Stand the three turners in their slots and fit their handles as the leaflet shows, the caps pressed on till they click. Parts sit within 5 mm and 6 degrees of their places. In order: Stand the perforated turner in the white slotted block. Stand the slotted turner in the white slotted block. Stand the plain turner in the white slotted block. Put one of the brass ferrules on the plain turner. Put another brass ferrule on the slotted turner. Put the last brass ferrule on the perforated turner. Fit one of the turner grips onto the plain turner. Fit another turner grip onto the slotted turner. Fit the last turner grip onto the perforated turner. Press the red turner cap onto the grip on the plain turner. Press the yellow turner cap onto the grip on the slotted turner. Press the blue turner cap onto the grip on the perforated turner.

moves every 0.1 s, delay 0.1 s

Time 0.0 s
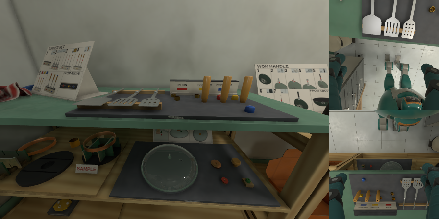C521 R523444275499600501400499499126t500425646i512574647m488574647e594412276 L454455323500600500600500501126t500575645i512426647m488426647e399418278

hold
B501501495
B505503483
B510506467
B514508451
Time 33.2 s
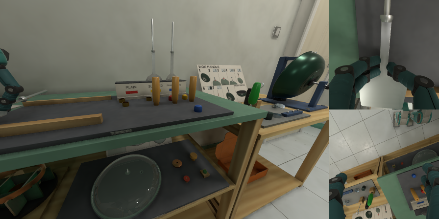C521 R571451287500600500400500499126t500425646i512574647m488574647e625429250 L399520313494600501594505533008t500512645i512487647m488487646e366443249

L525473524512501505500
L531476529515501507500
L533476532517501507500
L534476532518501507500
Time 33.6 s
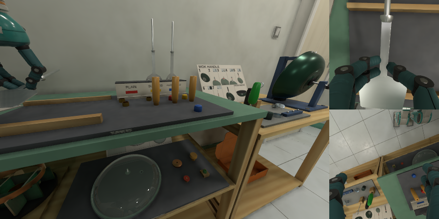C521 R571450287500600500400500499126t500425646i512574647m488574647e625429250 L409510323486597519594507533008t500512645i512487647m488487646e369439255

L533476531517501507500e522482526
L533474532517501507500e525481527
L532474532517501507500e526483526
L532474532517501507500e528485526
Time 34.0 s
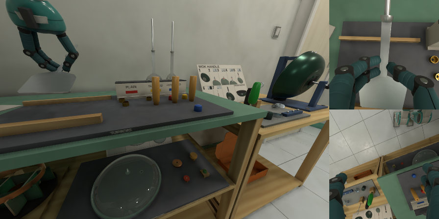C521 R571450287500600500400500499126t500425646i512574647m488574647e625429250 L425498340475585546594509534008t500512645i512487647m488487646e381430269

L531476533517501507500e531486526
L532477534518501507500
L532480535518501507500
L532484537517501507500
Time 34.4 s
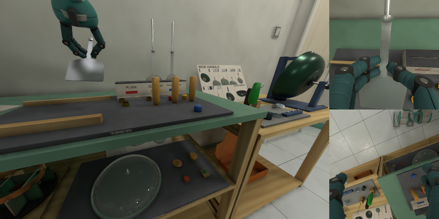C521 R571451287500600500400500499126t500425646i512574647m488574647e625429249 L438488355467567566593510535008t500512645i512487647m488487646e396426281

L531489540517501507500
L530492541518501507500e542504526
L528497541517501507500e541508524
L526499540516501507500e540513523
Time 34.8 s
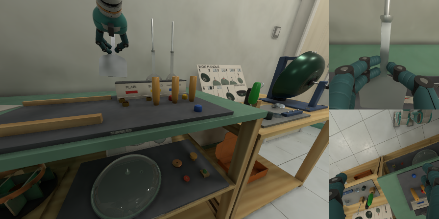C521 R571450287500600500400500499126t500425646i512574647m488574647e625429250 L451483374462545581592511537008t500512645i512487647m488487646e414427293

L521500532513501505500
L514500521509501504500
L506500511505501502500
L501500504
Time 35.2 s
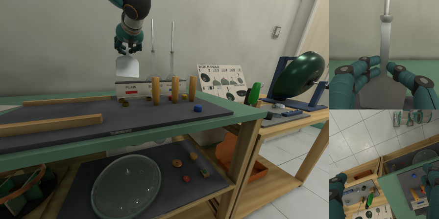C521 R571451287500600500400500499126t500425646i512574647m488574647e625429249 L458484384461531587592511538008t500512645i512487647m488487646e423432298

L499500501501500500500
hold
hold
hold
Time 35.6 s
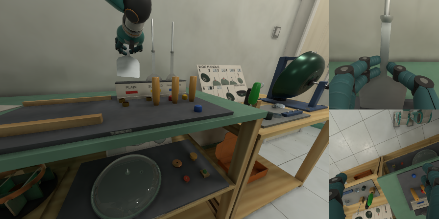C521 R571451287500600500400500499126t500425646i512574647m488574647e625429249 L458484384461530587592511538008t500512645i512487647m488487646e424433299

L501504498500501500500
L501508497
L500509498
L500506499
L500505499
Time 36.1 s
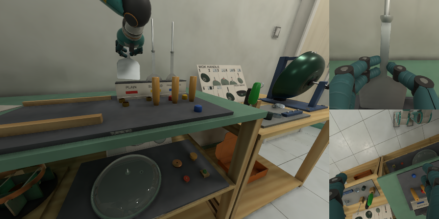C521 R571451287500600500400500499126t500425646i512574647m488574647e625429249 L458487384462530587592511537008t500512645i512487647m488487646e424434299

L500504500
L500504502
L500503502
L501502501
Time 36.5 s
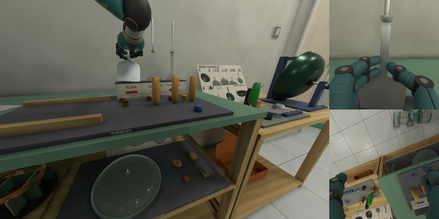C521 R571451287500600500400500499126t500425646i512574647m488574647e625429249 L458489384462530587592511537008t500512645i512487647m488487646e424435300

L502502498502500501500
L504502492508500503500
L506502486513500504500
L507502483515500504500
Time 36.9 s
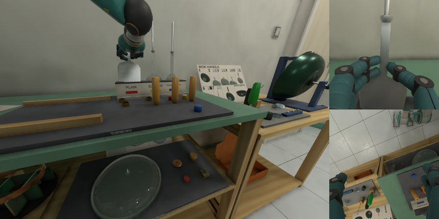C521 R571451287500600500400500499126t500425646i512574647m488574647e625429249 L459489382461522589592510538008t500512645i512487647m488487646e426437301

L506503484515500503500
L503504488512500501500
L500504492508500499500
L497505495505500497500
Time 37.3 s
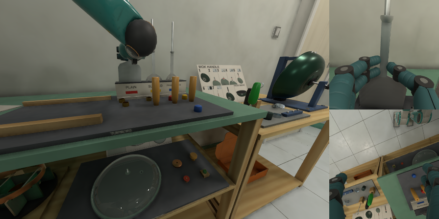C521 R571451287500600500400500499126t500425646i512574647m488574647e625429249 L461490376461503592592506539008t500512645i512487647m488487646e430441303

L496504497503499496500e500503501
L496503499501499497500
hold
Lt500483492i500515493m500514494
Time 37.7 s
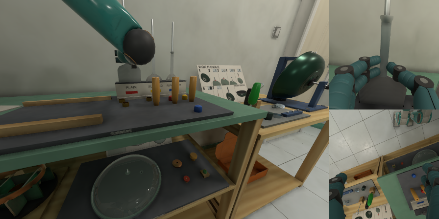C521 R571451287500600500400500499126t500425646i512574647m488574647e625429249 L460492375460502592592500540008t500512645i512487647m488487646e429443303

hold
L500500500
L500506500
L500513500500501500500
L499517500
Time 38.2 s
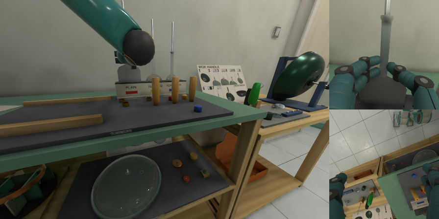C521 R571451287500600500400500499126t500425646i512574647m488574647e625429249 L460494375461502592592500539008t500512645i512487646m488487646e430444304

L499518501500501500500
L500517500500501500500
L500513500t500487494i500511496m500511496
L500507500t500495498i500504499m500504499
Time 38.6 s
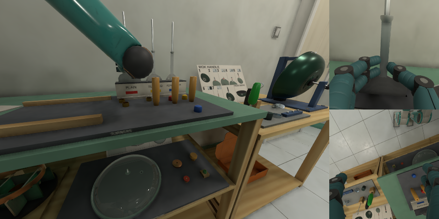C521 R571451287500600500400500499126t500425646i512574647m488574647e625429249 L460502375462502593593500538008t500512645i512487646m488487646e430449305

Lt500501500i500499500m500499500
Lt500502500i500498500m500498500
Lt500503500i500497500m500497500
Lt500504500i500496500m500496500
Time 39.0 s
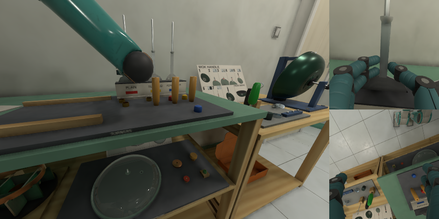C521 R571451287500600500400500499126t500425646i512574647m488574647e625429249 L460503375462502593593500538014t500515646i512484647m488484647e431450305

Lt500507500i500494500m500494500
Li500496500m500496500
hold
hold
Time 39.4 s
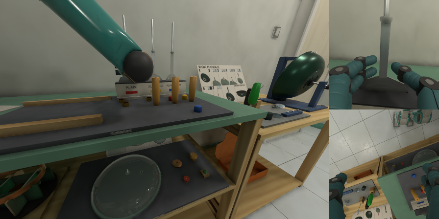C521 R571451287500600500400500499126t500425646i512574647m488574647e625429249 L460503375462502593593500538025t500522646i512479647m488479647e431450305

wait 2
L503498491t500504500i500496500m500496500
L506495481499500500500e509488498
L506493474497500499500e510480496
L504494472493500497500e501479494
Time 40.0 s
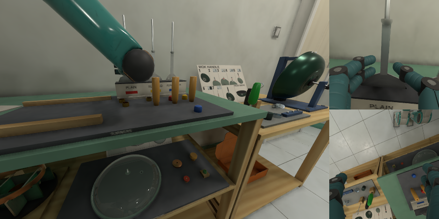C521 R571451287500600500400500499126t500425646i512574647m488574647e625429249 L461502371462502593593500538031t500525646i512477647m488477647e432447305

L500497474488500495500m500499500
L497497476485500494500
L495497477483500494500
L494498477482500493500
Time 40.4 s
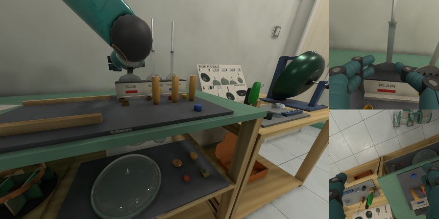C521 R571450287500600500400500499126t500425646i512574647m488574647e625429250 L461499358464522590593500537033t500526646i512476647m488475647e425436301

L493499476482499493500
L493500476482499493500
L492501476482500493500
L491501476483500493500
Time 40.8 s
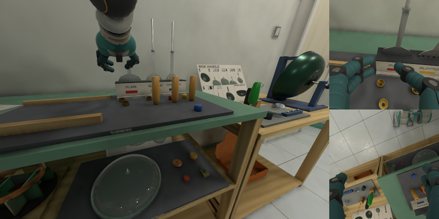C521 R571450287500600500400500499126t500425646i512574647m488574647e625429250 L458500348467549580593500538033t500526646i512476647m488475647e413430294

L490502475483500493500
L490502476482500492500
L490502478482500492500
L491502480482500493500
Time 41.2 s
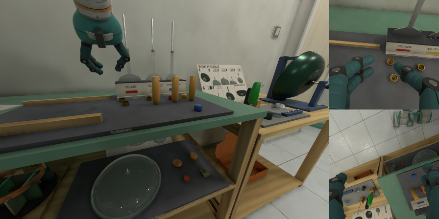C521 R571450287500600500400500499126t500425646i512574647m488574647e625429250 L454501337474572565593500538034t500526646i512476647m488475647e401428287

L492501482482500493500
L493501484482500493500
L494500486482500493500
L495500488482500493500
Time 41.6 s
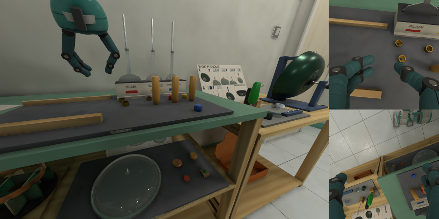C521 R571450287500600500400500499126t500425646i512574647m488574647e625429250 L451502329482587546593500537034t500526646i512476647m488475647e394429282

L495501488482500493500
L495501488482500493500
L494501488483500493500
L495501488483500494500
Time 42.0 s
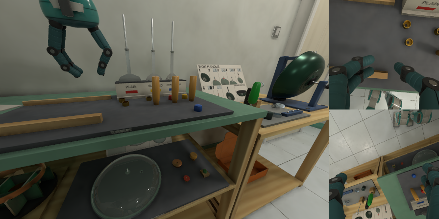C521 R571450287500600500400500499126t500425646i512574647m488574647e625429250 L450502323492597521593500537034t500526646i512476647m488475647e389431279

L496501491487500495500
L498500495491500496500e498499498
L499500497e500498499
L500500498498500500500
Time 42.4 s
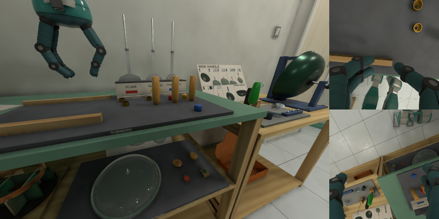C521 R571450287500600500400500499126t500425646i512574647m488574647e625429250 L448503318500600501593499538034t500526646i512476647m488475647e386433277

hold
hold
R500499500
R500495499e500496499 L500495500e497505501
